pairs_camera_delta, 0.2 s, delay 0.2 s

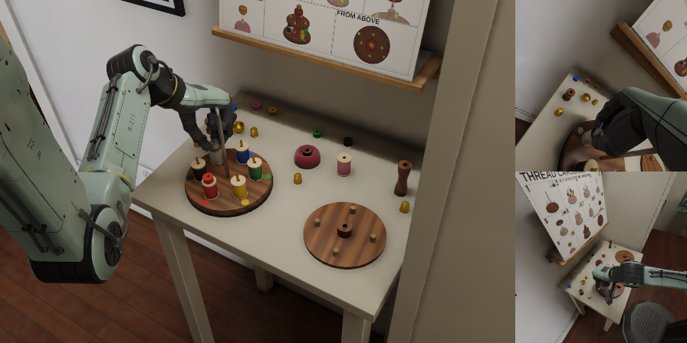R -96 -68 1103, 16 76 63, 74 -51 44, 13, tips 19 40 149, 30 70 150, 8 73 150, -14 51 68. Camera 800, -8 -71 -70

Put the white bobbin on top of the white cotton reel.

position x=+1 y=+1 z=+1 grip=+3 thumb thumb_x=+0 thumb_y=-1 thumb_z=+0 index index_x=+0 index_y=+2 index_z=+0 middle middle_x=+0 middle_y=+1 middle_z=+0 ring ring_x=+0 ring_y=+0 ring_z=+0
